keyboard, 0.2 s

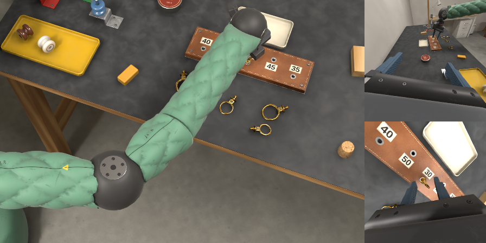R 173 1242 837, 12 96 27, 77 -26 58, 44. L -294 1069 1158, 89 24 -39, -45 29 -85, 110. Camera 1301, -1 89 45, 100 1 0

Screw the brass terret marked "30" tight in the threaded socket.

R> w2 k8 q11 j1
